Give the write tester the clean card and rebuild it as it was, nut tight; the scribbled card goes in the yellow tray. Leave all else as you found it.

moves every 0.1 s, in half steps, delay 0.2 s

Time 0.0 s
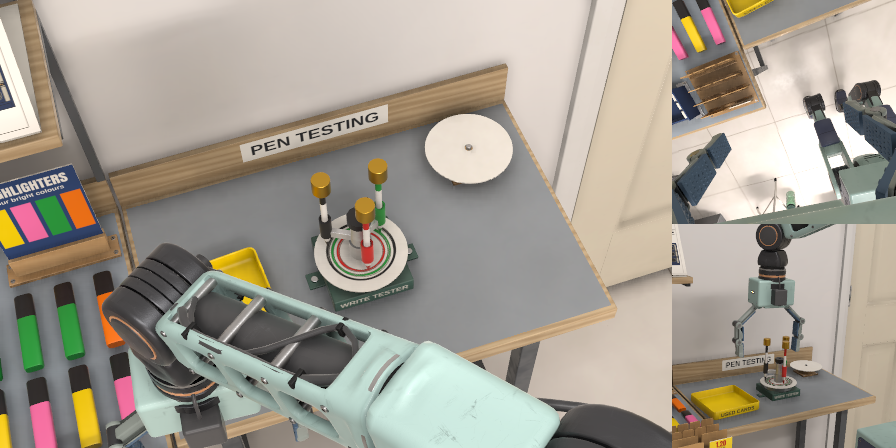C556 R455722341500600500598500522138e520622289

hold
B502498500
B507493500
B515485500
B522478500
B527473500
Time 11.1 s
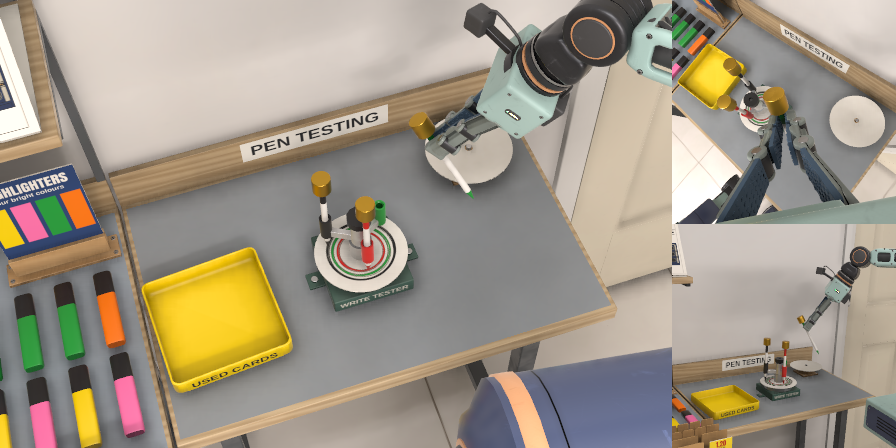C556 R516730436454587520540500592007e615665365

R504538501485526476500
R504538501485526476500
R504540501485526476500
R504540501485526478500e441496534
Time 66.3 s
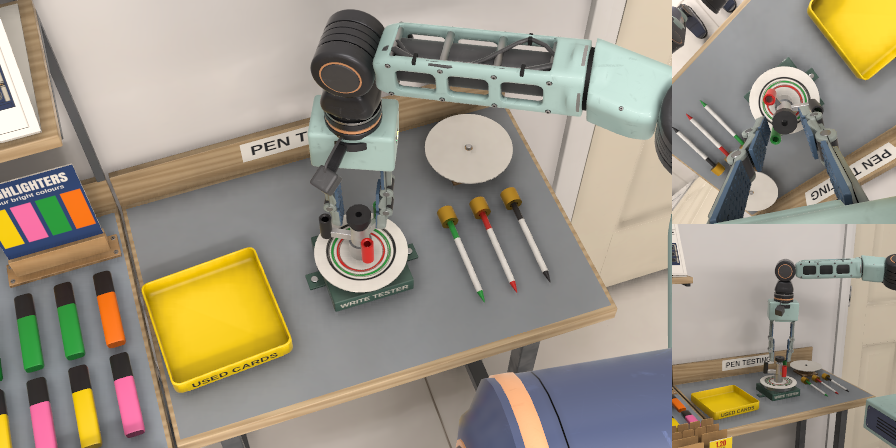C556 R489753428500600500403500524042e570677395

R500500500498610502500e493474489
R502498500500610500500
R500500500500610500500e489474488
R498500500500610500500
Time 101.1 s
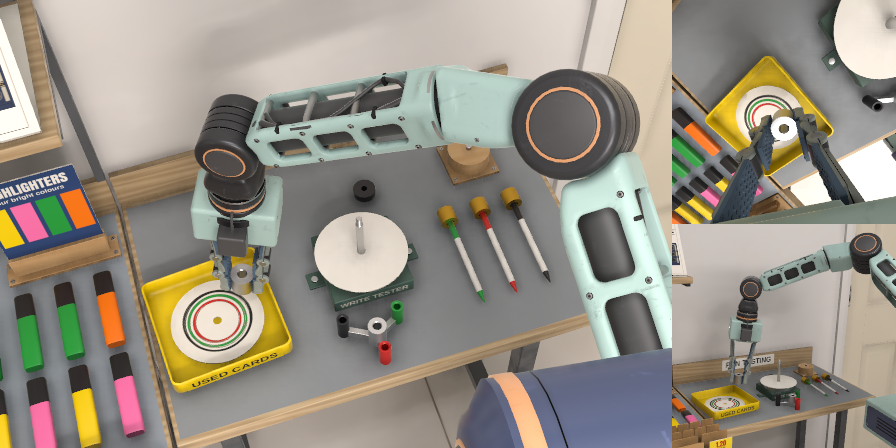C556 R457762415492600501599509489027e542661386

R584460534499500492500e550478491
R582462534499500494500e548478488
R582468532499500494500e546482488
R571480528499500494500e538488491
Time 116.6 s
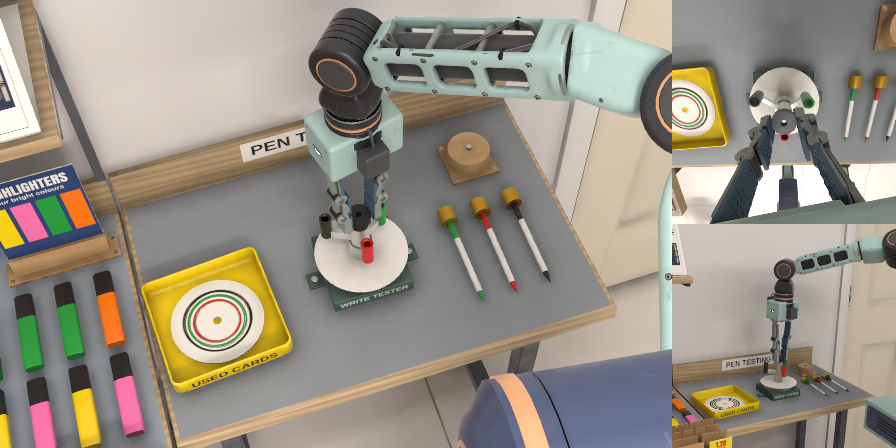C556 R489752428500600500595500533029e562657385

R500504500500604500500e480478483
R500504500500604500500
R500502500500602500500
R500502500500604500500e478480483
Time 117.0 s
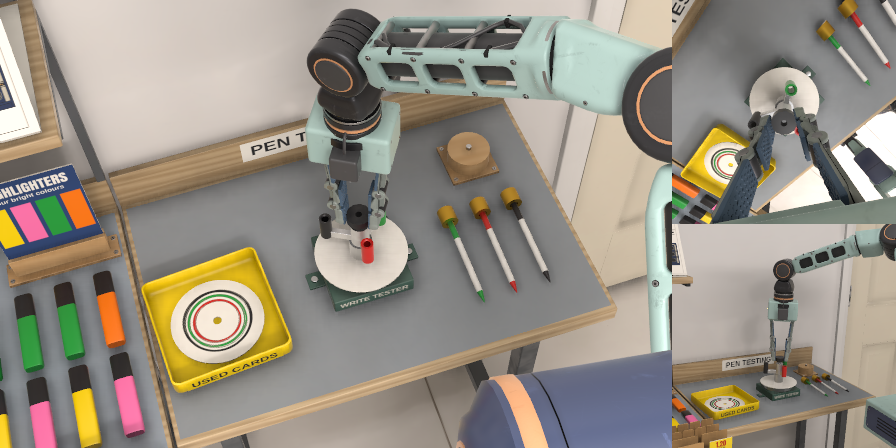C556 R489752428500600500590500456029e557652381

R500502500500604500500
R500502500500604500500
R500502500500602500500e478486485
R500502500500594502500
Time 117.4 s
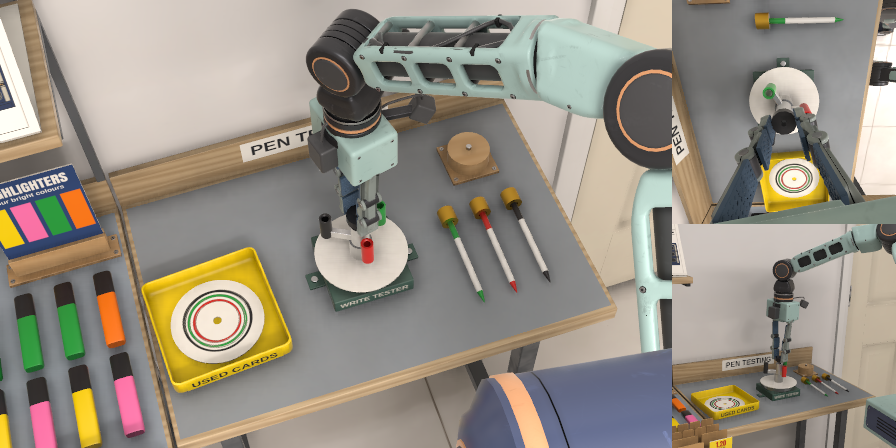C556 R489752428500600500532500405029e551647376

R500502500500558502500
R500502500500520500500
hold
hold
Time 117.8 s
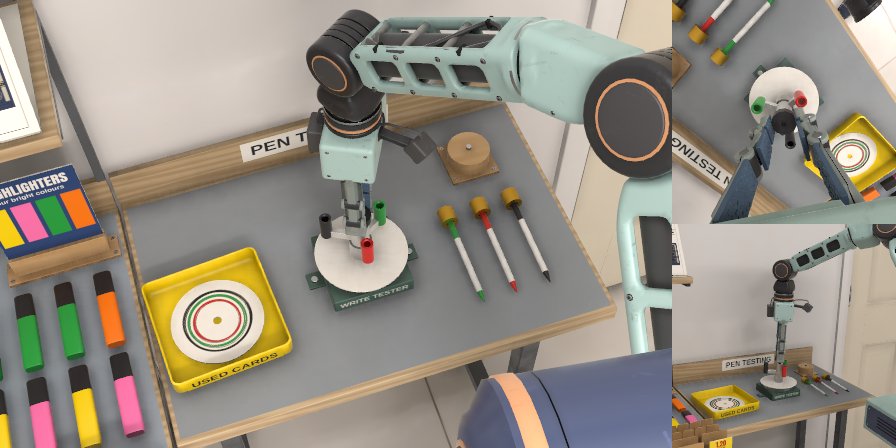C556 R489752428500600500478500402029e549646374

R500502500500500500513
hold
hold
hold
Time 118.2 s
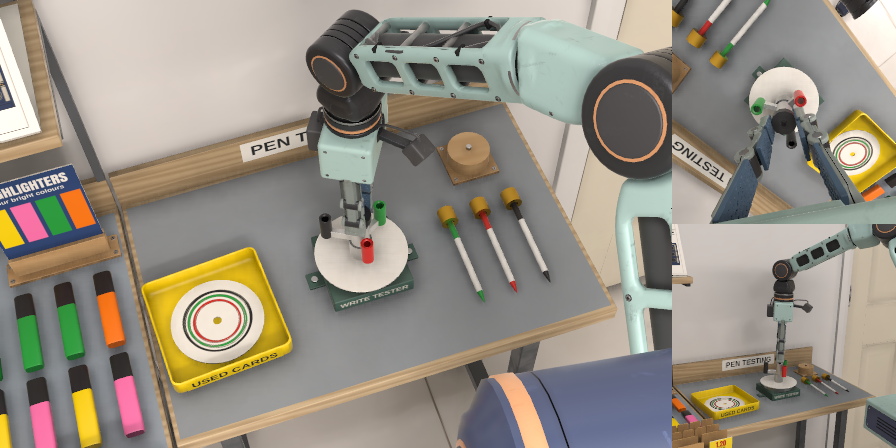C556 R489753428500600500477500403036e549646374

R500500500500492500500
R500500500500452500500
R500500500500412500500e522516517
R502500500500394500500
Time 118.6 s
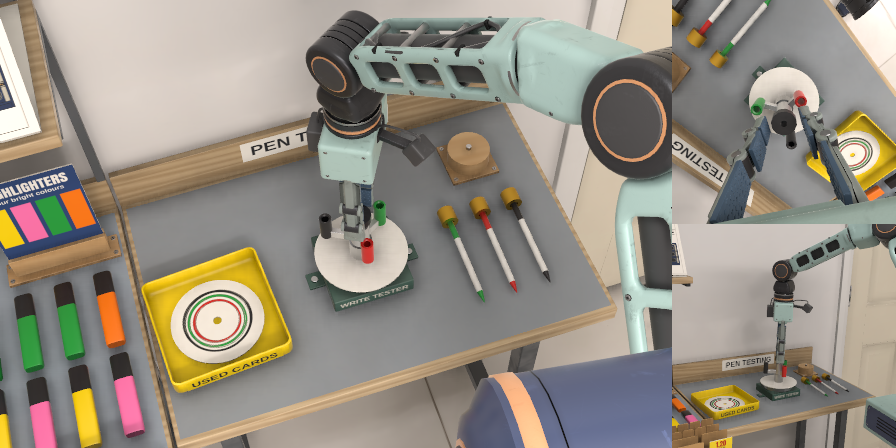C556 R489753428500600500484500401042e549646375

R502500502500390500500
R500500500500390500500e525522524
R500500500500390500500
R500500500500390500500e525526522
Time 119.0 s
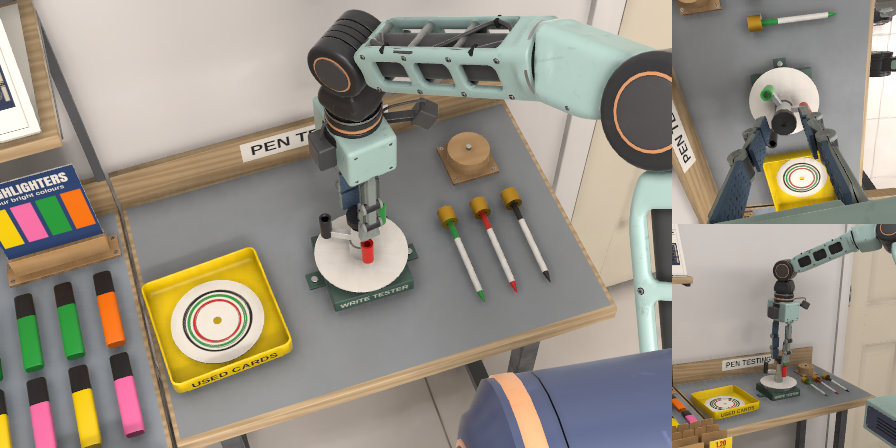C556 R489753428500600500560500420042e555650379

R500500500500390500500
R500500502500392500500e521526521
R500500500500390500500
R500502500500390500500e520528519
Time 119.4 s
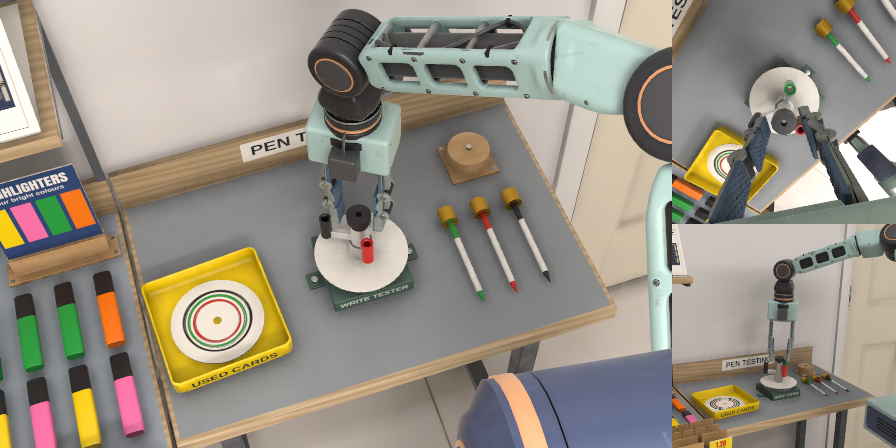C556 R489752428500600500600500491042e561656384

R500502500502390500500e520532519
R500500500502390500500
R500500500500390498500e516530518
R500500500500390498500
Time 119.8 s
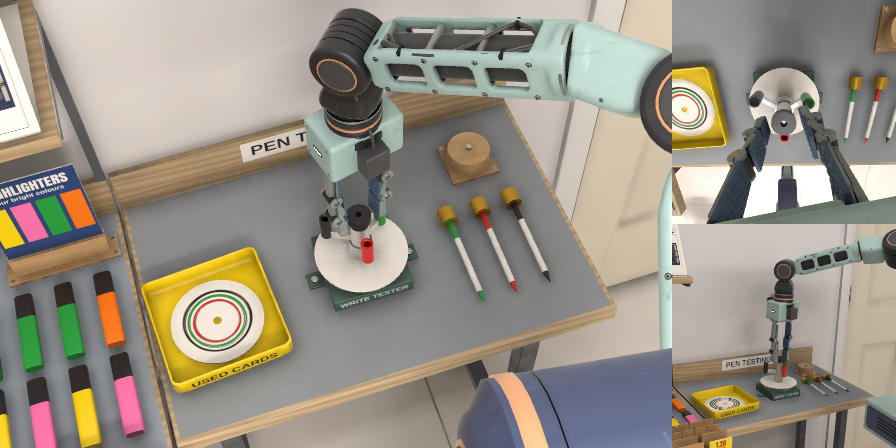C556 R489753428499600500573500568042e565662388

R500502500500390500500e514530516
R500500500500390500500
R500500500500390500500e512532514
R500500500500390500500
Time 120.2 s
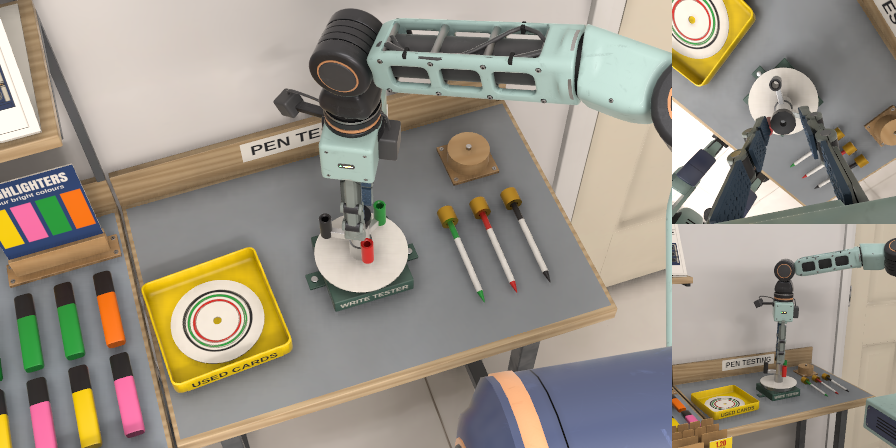C556 R489753428500600500509500600042e567667391

R500500500500390500500e508530513
R500500500502390500500
R500502500502390500500e507528511
R500500500500390498500
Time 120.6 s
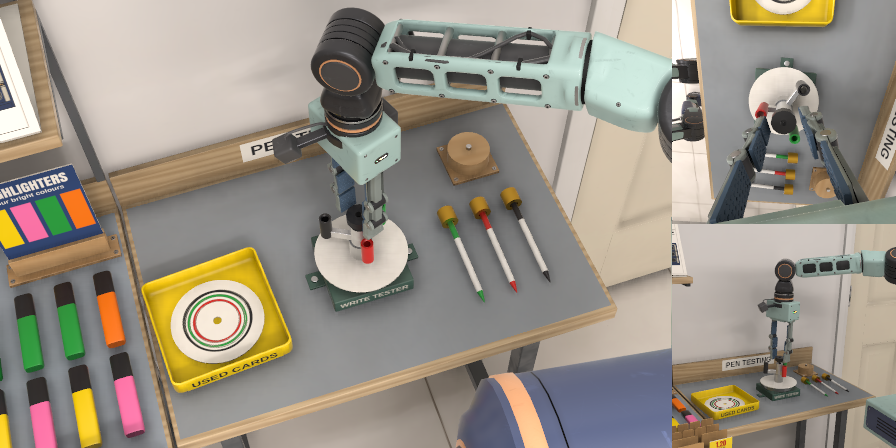C556 R489752428500600500425500566042e570674394

R500500500500392498500e503526510
R500500500500388500500
R500500500500388500500e505522507
R500500500500390500500
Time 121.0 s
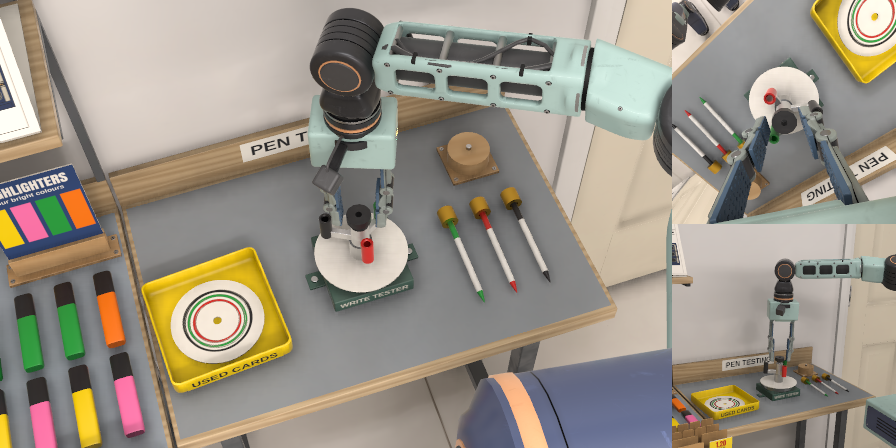C556 R489752428500600500401500489042e571680396

R500500500500396500500e503524506
R500500500500424500500
R500502500500456500500
R500500500500470500500
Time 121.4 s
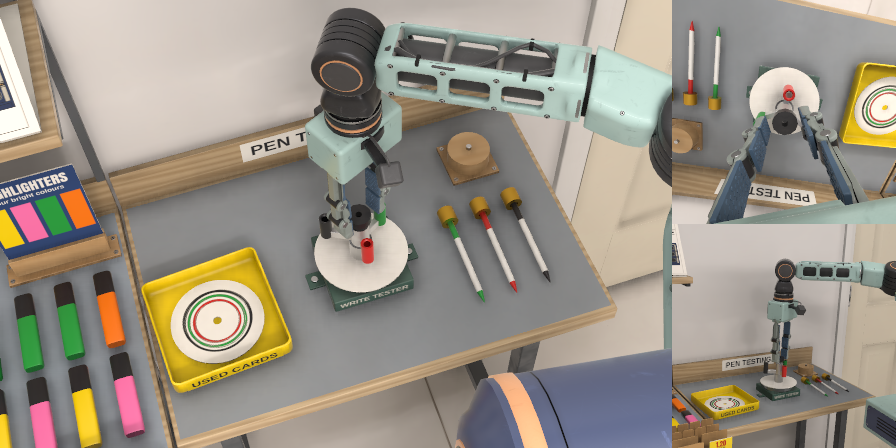C556 R489752428500600500438500422042e571685397

R500500500500474500500e501514504
R498500500500474500500e502550512
R496500497500478500500e493614523
R500502500500488500500e479630521
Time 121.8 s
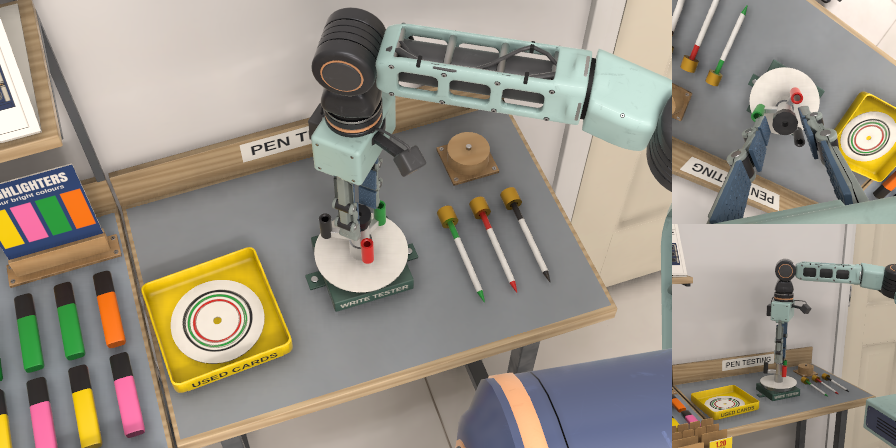C556 R489752428500600500458500409042e572690399

R504504503e483578510
Re492524503
hold
hold
